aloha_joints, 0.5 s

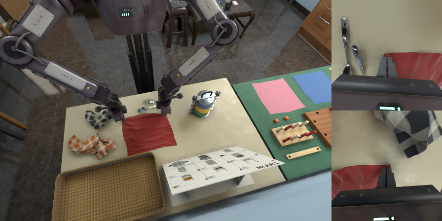R joints 74 42 -126 101 -41 -18 -126, 355 -180 20, 0 9 -100, -100 0 0, 1. L joints 73 20 -122 91 -47 -15 -111, 373 56 20, 0 -9 -100, 100 0 0, 2. Torso joints 849. Base. Camera 827 -47 844, -49 13 -86, 24 97 1
[1.269, 0.350, -2.131, 1.595, -0.819, -0.270, -1.943, 0.02, 1.287, 0.732, -2.192, 1.768, -0.716, -0.306, -2.203, 0.01, 0.849, 0.000, 0.000, 0.000]

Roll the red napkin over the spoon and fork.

[1.269, 0.351, -2.131, 1.592, -0.818, -0.267, -1.947, 0.01, 1.289, 0.730, -2.190, 1.764, -0.718, -0.302, -2.203, 0.00, 0.849, 0.000, 0.000, 0.000]
